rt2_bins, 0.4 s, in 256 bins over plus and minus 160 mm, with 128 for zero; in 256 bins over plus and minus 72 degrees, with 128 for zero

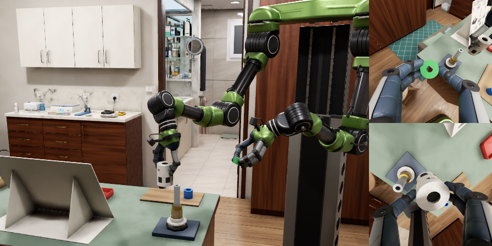R 650 -319 1016, -5 -20 -98, -22 -95 20, 50, tips 0 -34 145, 12 34 146, -12 33 146. L 594 -50 1082, 70 -35 -62, -45 -89 0, 24, tips 0 21 145, 12 -20 146, -12 -20 146. Base. Camera 1543 442 1399, -78 -59 -18, -60 80 1

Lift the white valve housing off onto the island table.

0 117 90 62 128 128 112 184 128 128 128 128 128 128 128 128 128 128 128 128 128 128 128 237 128 128 128 128 128 128 128 128 128 128 128 128
